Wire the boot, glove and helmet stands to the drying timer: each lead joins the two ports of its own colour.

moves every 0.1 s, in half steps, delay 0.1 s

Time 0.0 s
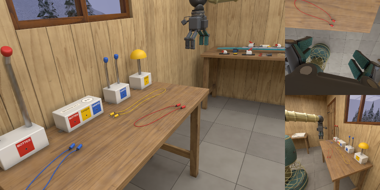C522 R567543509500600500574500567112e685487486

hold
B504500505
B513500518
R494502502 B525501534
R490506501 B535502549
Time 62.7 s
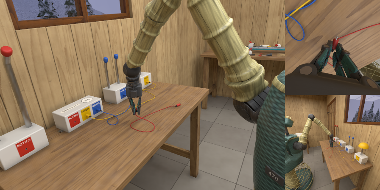C522 R478618486501600501600499503013e534477418

R399500457501444502500
R398502455498444501500
R399502457498444501500
R396504462499444502500
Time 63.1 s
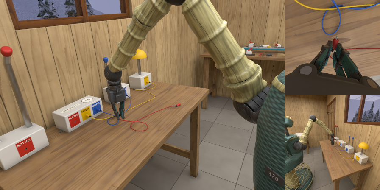C522 R456618476501600501590499544013e527481420

R395504465501448502500
R391506474501454502500
R388508485499464502500
R399512501499478502500
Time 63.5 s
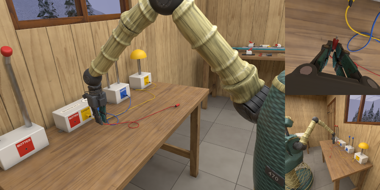C522 R432619468501600502566499575013e518488425

R417514515499488502500
R443510518
R467506515
R486502510
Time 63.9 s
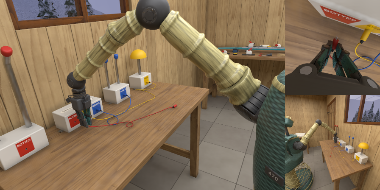C522 R414622470500600500557500582013e508498431

hold
hold
hold
hold
R490496501
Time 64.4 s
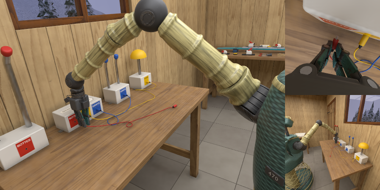C522 R412622472499600500557500582013e506500432

R479494500
R479496500
R484496502
R487500504
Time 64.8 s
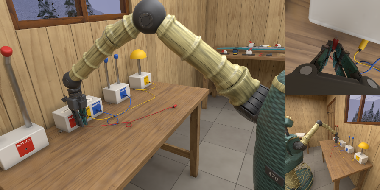C522 R409621472500600500557500582013e505501432

R489502505
R488504508
R484500511
R483498513
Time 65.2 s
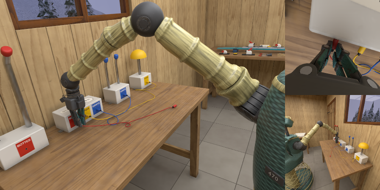C522 R406622473500600500557500582013e503504433

R481498514
hold
hold
hold
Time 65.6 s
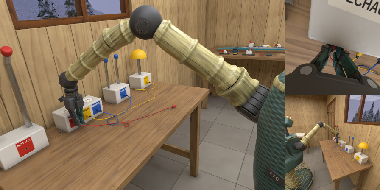C522 R404622474501600500557500582013e501506435

R495500504
R502500499
R503500497
hold
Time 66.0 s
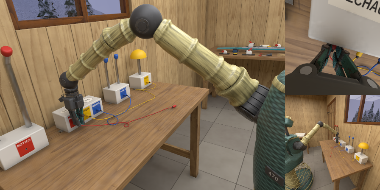C522 R404622474499600500557500582013e502505434

hold
R502498499
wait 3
R501498498500500500517
hold
hold
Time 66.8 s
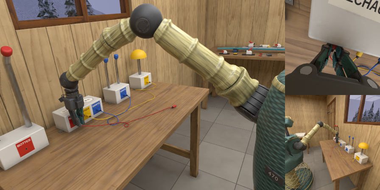C522 R404622474499600500557500582013e502505434

R500498500
R504494501
R515478500
R534464501
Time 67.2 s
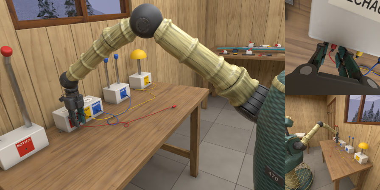C522 R404622474499600500557500582030e502504434

R563460510502502499500
R587468522500506500500
R602480530500516500500
R612490538500528500500
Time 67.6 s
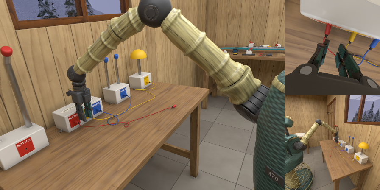C522 R417614477499600501559500581030e512494434

R610494538499542498500
R608496539499550498500
R608498539499554498500
R608500539499554498500
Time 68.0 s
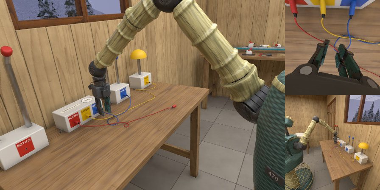C522 R441613485499600501579501561030e524484432

R608498539502554499500
R608498539501554498500
R606498537499556498500e522484473
R606498537500556500500
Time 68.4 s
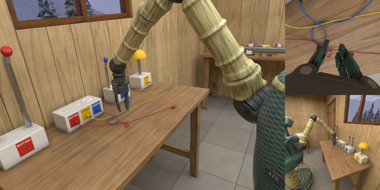C522 R465613493499600501597500524030e532478428

R606498537500554500500
R608498539499554498500
R608500539499554498500
R606500539501554498500
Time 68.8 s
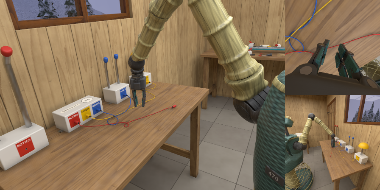C522 R488613502499600500598501482030e537474426

R606500539501554498500
R606504537500552500500
R606516537500546500500
R601528536499538498500
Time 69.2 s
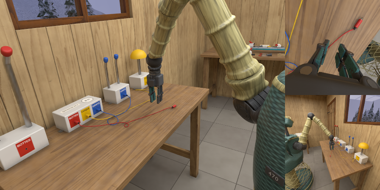C522 R512613510499600500583501445030e541473427

R585542530501524498500
R563544524501512498500
R540536516
R523524508
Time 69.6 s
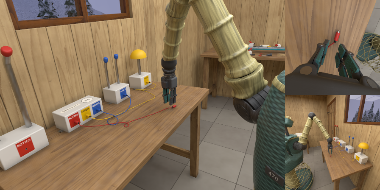C522 R530621516499600500571500429030e542473438

R509512502
hold
hold
R500498500500502500496
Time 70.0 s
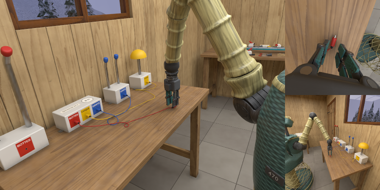C522 R533625518500600500571500429030e542473442

R498502501500510500500
R497506503500518500500
R495508504500522500500
R495508505500524500500
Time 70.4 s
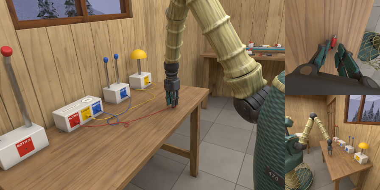C522 R533625518500600500565500424026e540475441

R497508503500520500500
R500510500500510500500
R502510499
R502510499
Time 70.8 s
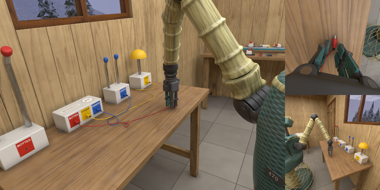C522 R532628519501600500554500416026e536477442

R499510498
R499510498
R500510500
R502512499
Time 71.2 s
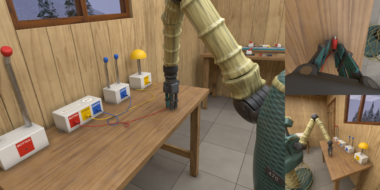C522 R532630519500600500554500416026e535478444

R502512499
R500500500
hold
hold
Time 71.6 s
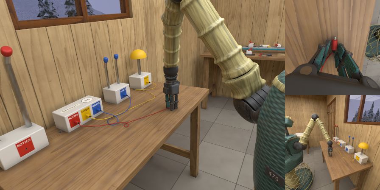C522 R532631519500600500554500416026e535478445

hold
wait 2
R500500500500500500474
hold
hold
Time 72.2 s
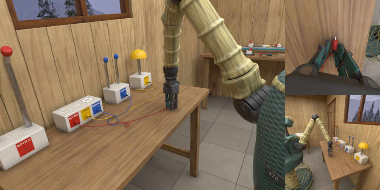C522 R532631519500600500554500416023e535478445

R501498498
hold
hold
hold
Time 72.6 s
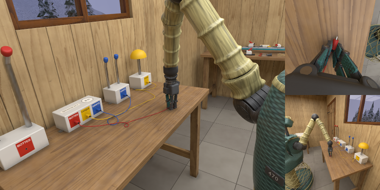C522 R532631519500600500554500416013e535478445

R498480499
R490460492
R473446476
R451444459500496500500
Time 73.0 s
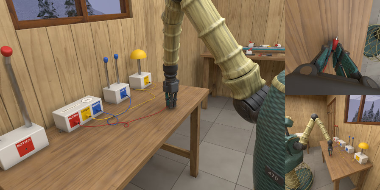C522 R531627518500600500554500416013e536477441

R427456445500488500500
R412470435500480500500
R406486429500472500500
R405496427499464502500
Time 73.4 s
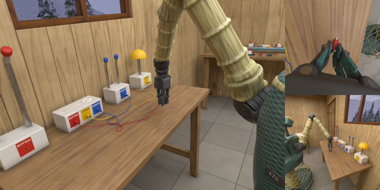C522 R516617507501600501561500421013e534477421

R405500427499460502500
R406500429498458501500
R405502427500456500500
R404500429501456502500
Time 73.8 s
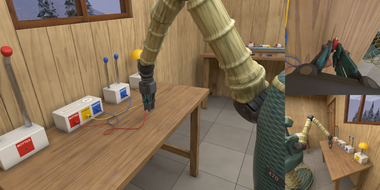C522 R496617491501600501581499442013e533478410

R404500429499456502500
R406500429498458501500
R406502429498458501500e485514481
R405502427499456502500e483514484
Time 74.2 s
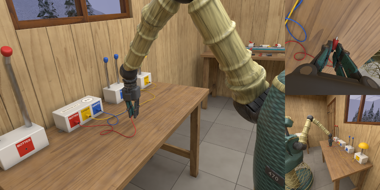C522 R475617476501600501596499471013e531480404

R406500429499456502500
R404500429499456502500
R404502429500456500500
R403502427500458500500
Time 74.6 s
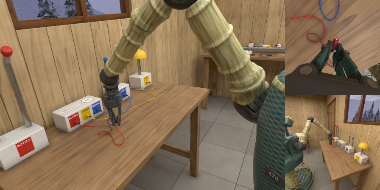C522 R454618460501600501600499504013e526484399

R406500429499458502500
R406500429499456502500
R404500431499456502500
R404502429499458502500
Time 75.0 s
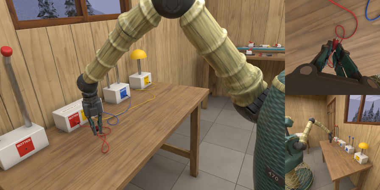C522 R433618444500600502593499536013e520490398

R406500429499458502500e462538496
R406500429500456500500
R403500427501458502500
R399502435499464502500
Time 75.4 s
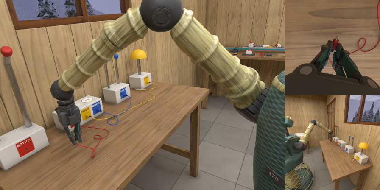C522 R412618428500600502577499564013e511498397

R393504444499472502500
R391510458499478502500
R399514480499486502500
R414514503499494502500
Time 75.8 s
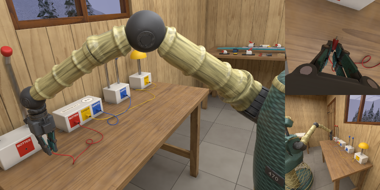C522 R386620415500600502559499581013e495517399

R440510515499498502500
R463506516
R482502511
hold
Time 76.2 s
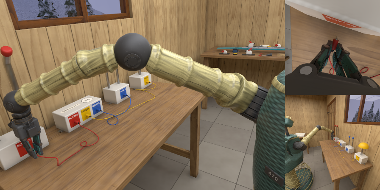C522 R375622417500600501558500582013e489526403

hold
hold
hold
R492496500
R484494502
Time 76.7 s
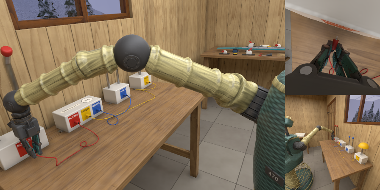C522 R374622418499600501558500582013e489526404

R483496505
R485498506
R487500506
R489502505
